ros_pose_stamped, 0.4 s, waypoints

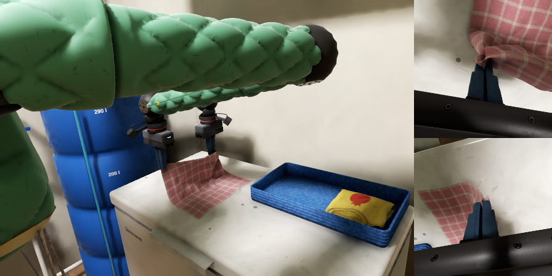R 563 116 134, 0 0 -100, 0 100 0, 2. L 799 113 101, 0 -1 -100, -100 0 0, 2. Base. Camera 54 -635 504, 66 68 -31, 69 -72 -10
right_pose: {position: {x: 0.5630, y: 0.1161, z: 0.1344}, orientation: {x: 0.000, y: -1.000, z: 0.001, w: 0.002}}
right_gripper: {position: 0.0018}
left_pose: {position: {x: 0.7992, y: 0.1129, z: 0.1007}, orientation: {x: 0.708, y: -0.707, z: 0.002, w: 0.002}}
left_gripper: {position: 0.0017}
base: {forward: 0.0000, left: 0.0000, turn_left: 0.000}

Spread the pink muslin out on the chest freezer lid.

right_pose: {position: {x: 0.5621, y: 0.1561, z: 0.0957}, orientation: {x: 0.000, y: -1.000, z: -0.001, w: 0.002}}
right_gripper: {position: 0.0029}
left_pose: {position: {x: 0.8003, y: 0.1418, z: 0.0720}, orientation: {x: 0.708, y: -0.706, z: 0.002, w: 0.001}}
left_gripper: {position: 0.0028}
base: {forward: 0.0000, left: -0.0001, turn_left: 0.000}
